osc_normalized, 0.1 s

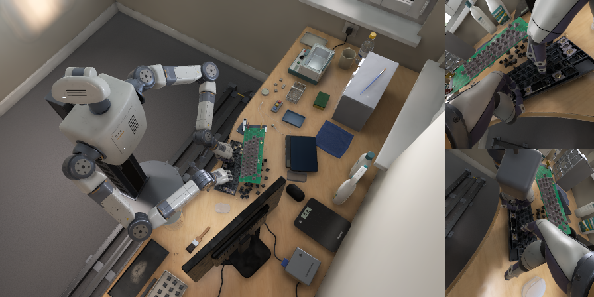R 485 67 44, -4 -8 -100, 39 92 -9, 96, tips 15 -12 123, 21 106 124, 4 106 125, -13 107 122, -28 104 102. L 465 198 12, 0 0 -100, -97 -25 0, 0, tips 17 -41 106, 19 -54 108, 7 -45 63, -10 -42 57, -22 -41 51. Base. Camera 807 -446 1568, -22 40 -89, 91 42 -3

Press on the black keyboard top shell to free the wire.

[-0.003, -0.010, -0.029, -0.010, -0.011, -0.014, -1.00, 0.000, 0.000, 0.000, 0.000, 0.000, 0.000, 0.000, 0.000, 0.000, 0.000, 0.000, 0.000, 0.000, 0.000, 0.000, 0.000, 0.000, 0.000, 0.000, 0.000, 0.000, 0.99, 0.000, 0.000, 0.000, 0.000, 0.000, 0.000, 0.000, 0.000, 0.000, 0.000, 0.000, 0.000, 0.000, 0.000, 0.000, 0.000, 0.000, 0.000]
